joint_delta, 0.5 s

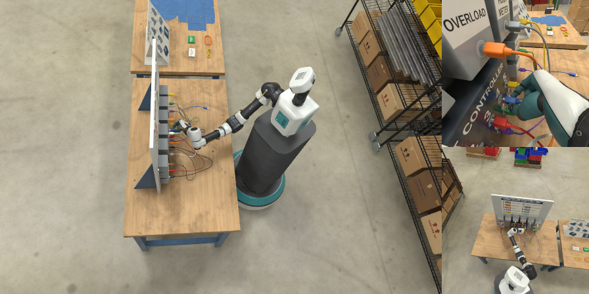R joints 36 7 68 -47 -94 131, 559 -441 158, 49 -40 -77, -62 -79 1, 2, tips 14 35 124, 16 60 125, 7 45 63, -10 43 56, -22 41 51. Torso joints 359. Base. Camera 1136 429 1968, -37 -29 -88, -77 62 12

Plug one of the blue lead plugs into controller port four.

R505502490502505502498t502513496i502487495m500500500r500500500l500500500 B500500500
